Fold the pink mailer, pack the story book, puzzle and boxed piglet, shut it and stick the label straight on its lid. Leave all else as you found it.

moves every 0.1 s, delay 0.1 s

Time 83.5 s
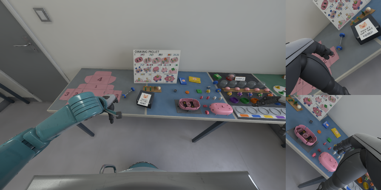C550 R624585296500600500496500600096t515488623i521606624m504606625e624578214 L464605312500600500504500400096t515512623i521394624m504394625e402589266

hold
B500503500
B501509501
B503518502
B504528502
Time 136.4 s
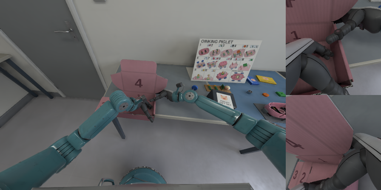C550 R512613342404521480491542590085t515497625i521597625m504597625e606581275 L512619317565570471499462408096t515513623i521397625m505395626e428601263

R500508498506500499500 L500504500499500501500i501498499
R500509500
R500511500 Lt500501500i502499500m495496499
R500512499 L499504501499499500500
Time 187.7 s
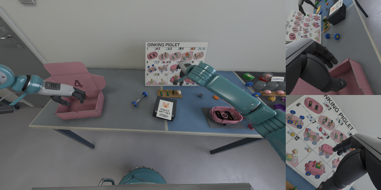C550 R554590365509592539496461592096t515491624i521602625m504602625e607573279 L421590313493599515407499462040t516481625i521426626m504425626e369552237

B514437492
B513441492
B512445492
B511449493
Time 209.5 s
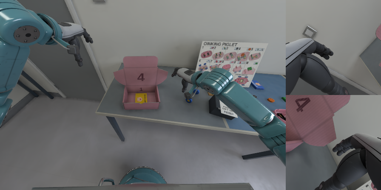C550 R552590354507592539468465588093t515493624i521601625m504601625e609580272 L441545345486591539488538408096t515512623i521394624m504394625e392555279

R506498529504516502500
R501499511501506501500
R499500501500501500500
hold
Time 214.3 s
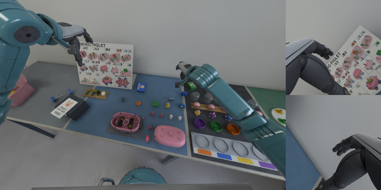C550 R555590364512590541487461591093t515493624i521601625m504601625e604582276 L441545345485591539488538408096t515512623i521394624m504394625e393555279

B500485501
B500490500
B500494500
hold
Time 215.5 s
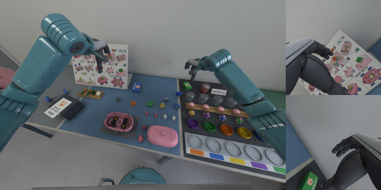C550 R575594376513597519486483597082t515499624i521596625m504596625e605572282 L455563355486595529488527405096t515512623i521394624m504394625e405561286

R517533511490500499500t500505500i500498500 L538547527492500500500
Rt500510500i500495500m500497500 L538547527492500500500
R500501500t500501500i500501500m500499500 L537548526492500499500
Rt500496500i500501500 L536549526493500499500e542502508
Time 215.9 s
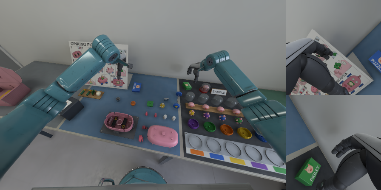C550 R584605381513599504486498599073t515505625i521592626m504594625e600570287 L471583366486598516488514402096t515512623i521394624m504394625e421566292

L535550525493500499500
L532547523493501500500
L520530514496501500500e531492503
L507511505499500499500e509495502
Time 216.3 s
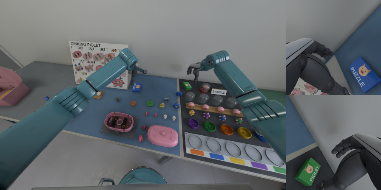C550 R584605381514599505486497599077t515501625i521593626m504593625e600570287 L486606377486599503488501401096t515512623i521394624m504394625e444565296

hold
hold
hold
hold
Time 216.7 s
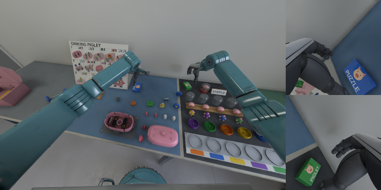C550 R584606381514599505486497599077t515501625i521593626m504593625e600570287 L487607378487599503488502401096t515512623i521394624m504394625e444564296

R501500500 L500499501
hold
R501500500
hold
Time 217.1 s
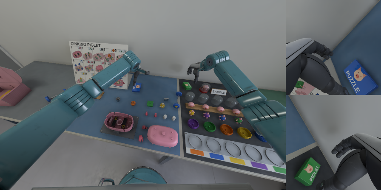C550 R584606381514599505486497599077t515501625i521593626m504593625e600570287 L487607378487599503488502401096t515512623i521394624m504394625e444564296

hold
R498518500500497500500 L501518499
R497536501500495500500 L501536498500499500500
R498542500 L501541498
R499534500500499500500 L500534499
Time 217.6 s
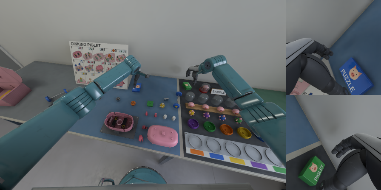C550 R584615382513599505482498598077t515501625i521593626m504593625e599574286 L487616378487599503489502401096t515512623i521394624m504394625e446569294

R500526500 L500526499
R500519500 L500519500
R500510500 L500510500
R500503500 L500503500
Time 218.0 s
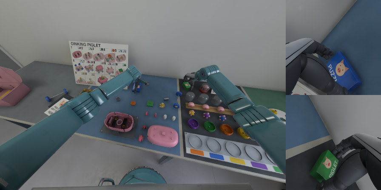C550 R584625382513599505481498598077t515501625i521593626m504593625e597576285 L487626377487599503489502401096t515512623i521394624m504394625e448571293

hold
hold
Rt500501500i500499500m500497500 Lt500498501i500507501m500503500
Rt500506500i500493500m500492500 Lt500492501i500512501m500508500
Rt500510500i500490500m500488500 Lt500488501i500515501m500512500
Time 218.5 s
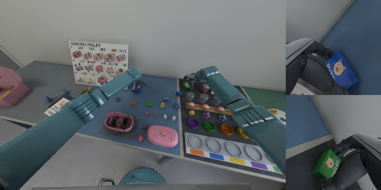C550 R584625382513599505481498598077t515501625i521593626m504593625e597576285 L487627377487599503489502401096t515512623i521396625m504394625e448571293

Rt500510500i500490500m500488500 Lt500487501i500510500m500512500
Rt500510500i500490500m500488500 Lt500499501i500501500m500499500
Rt500498500i500498500m500500499 Lt500494502i500504501m500498500
Rt500504499m500500499 Lt500490502i500508501m500501500
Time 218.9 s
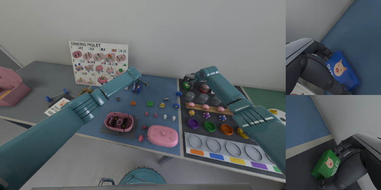C550 R584625382513599505481498598059t515508625i521582626m504582626e597576285 L487627377487599503489502401087t515507625i521405625m504404625e448571293

Rt500510499i500498499m500499499 Lt500487502i500510501m500503500
Rt500514499i500495499m500496499 Lt500488502i500510501
Lt500487502i500512501m500504500
Rt500514499i500491499m500492499
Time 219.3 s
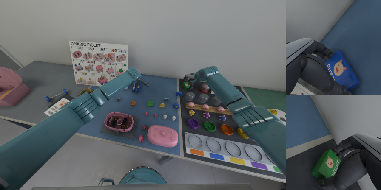C550 R584625382513599505481498598058t515510624i521583625m504583625e597576285 L487627377487599503489502401086t515505625i521405625m504403625e448571293

Lt501488502i499512501
hold
hold
R500499500 L500499500
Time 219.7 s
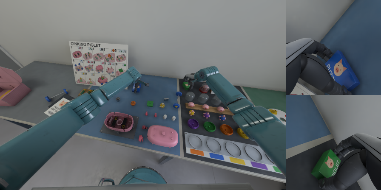C550 R584625382513599505481498598057t515510624i521582625m504582625e597576285 L487627377487599503489502401085t515505625i521405625m504404625e448571293

R500493500 L500494500
R500484500500499500500 L500485500
R500465500500496500500 L500467500500503500500
R500448499500492500500 L500450500500507500500
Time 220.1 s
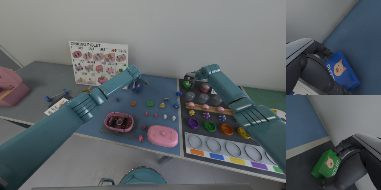C550 R584621382513599505480498598057t515510624i521582625m504582625e597575285 L487622377487599503488502401085t515505625i521405625m504404625e447571293

R499438497500489500500e515475504 L498440498500510500500e480479510
R495439492500487500500 L494440495500511500500e477478509
R486450479500484500500 L483449485499513500500e464487503
R477465464499481500500 L471461473499516500500
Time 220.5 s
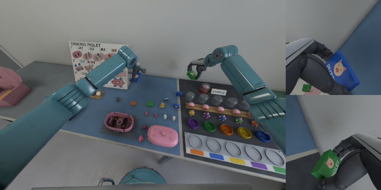C550 R581593377512599508461497592057t515510624i521582625m504582625e605565286 L484595375488599506471502404085t515505625i521405625m504404625e434563296

R470482453499480500500 L461477463500518500500
R466493448499480500500 L456490458500518500500
R465501446499480501500 L453499456499517500500
R465503445499480501500 L453502456499517500500
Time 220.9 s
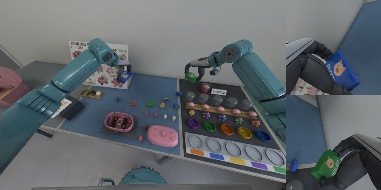C550 R570588359510599511439498579057t515510624i521582625m504582625e612567279 L469589360489599510450503413085t515505625i521405625m504404625e415565290

R465504445499480501500 L453502456499517500500
R467503449499482500500 L453502456499517500500
R479503468499489500500 L453502456499517500500
R492502488 L456502459499516500500
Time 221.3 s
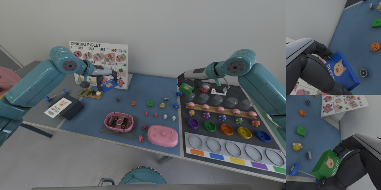C550 R556589337507599514419498559057t515510624i521582625m504582625e618569270 L448589339492599512428503431085t515505625i521405625m504404625e387566268

R499501499499499501500 L472501475498510500500
L490501491
R500501501
hold
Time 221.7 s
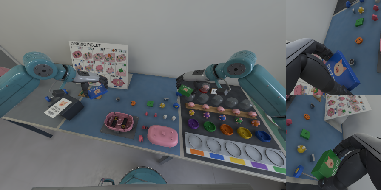C550 R556589336506599513419498558057t515510624i521582625m504582625e618569270 L441589332493599512422502437085t515505625i521405625m504404625e381564260

hold
hold
L499501500
hold
R499500500
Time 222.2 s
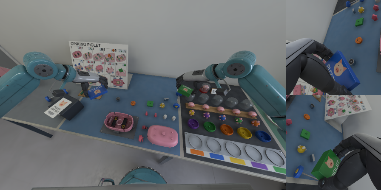C550 R555590336506599513419498558057t515510624i521582625m504582625e618570270 L441590332493599511422502437085t515505625i521405625m504404625e381564260

hold
Lt501489502
hold
B500501500
B500504500
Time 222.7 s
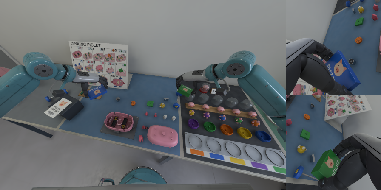C550 R555590336506599513419498558057t515510624i521582625m504582625e618570270 L441590332493599511422502437085t515506625i521406625m504404625e381564260

R500500500 B500509500
B500515499
B500520499
B501524499
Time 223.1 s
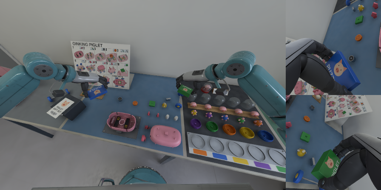C550 R555590336506599513419498558057t515510624i521582625m504582625e618570270 L440590332493599511422502437085t516506625i521406625m504404625e380564260

B501529499
B501534499
B500538499
L499500500 B500542499
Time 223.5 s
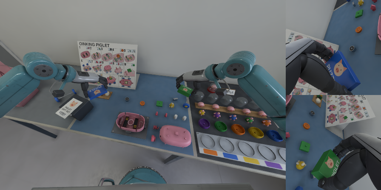C550 R555590336506599513419498558057t515510624i521582625m504582625e618570270 L441590332493599511422502437085t516506625i521406625m504404625e381564260

B501546499
B501550498
B501554498
B501557498
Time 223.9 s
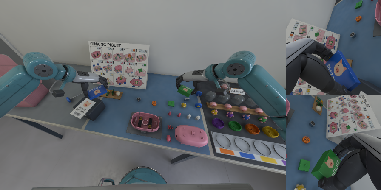C550 R555590336506599513419498558057t515510624i521582625m504582625e618570270 L440590332493599511422502437085t516506625i521406625m504404625e380564260

B501560498
Lt499489502 B501563498
B501565498
B501567498
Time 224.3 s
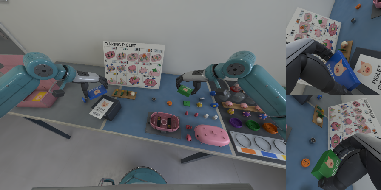C550 R555590336506599513419498558057t515510624i521582625m504582625e618570270 L441590332493599511422502437086t515506625i521406625m504404625e381564260

B501569498
B501571498
B501572497
B502573497
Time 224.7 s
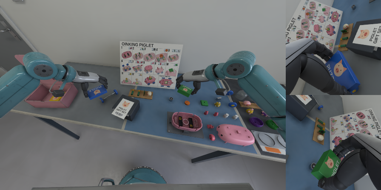C550 R555590336506599513419498558057t515510624i521582625m504582625e618570270 L441590332493599511422502437086t514506625i521406625m504404625e381564260

B502574498
Lt501488502m500502501 B501574498
B501574497
B501574497
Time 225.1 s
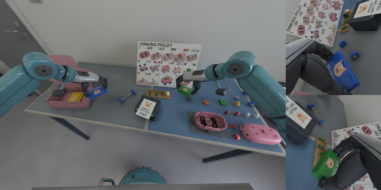C550 R555590336506599513419498558057t515510624i521582625m504582625e622570270 L441590332493599511422502437086t515506625i521406625m504404626e385564260

B501573498
B501571498
B502570498
B502568498
